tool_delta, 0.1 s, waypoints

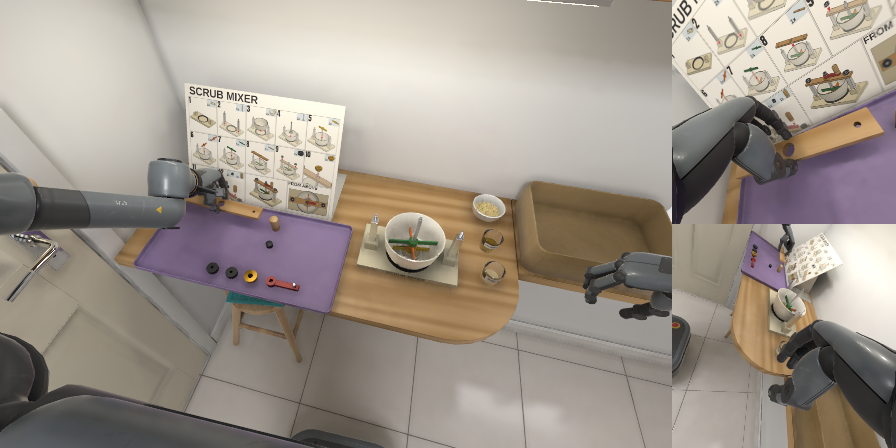R 470 528 232, 1 100 0, -77 1 64, 35, tips 17 21 123, 26 72 125, 6 73 124, -13 41 67. L -304 646 564, -1 100 2, -4 2 -100, 15, tips 15 -24 123, 25 -68 125, 6 -44 65, -13 -42 57. Base. Head 11 53. Camera 712, 0 80 61, 100 0 0

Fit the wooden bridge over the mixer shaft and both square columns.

R500500500500500500499t500500500i500500500m500500500r500500499 L537508468500501500486t503483496i498516495m500499499r500499499 B500500500 E499500
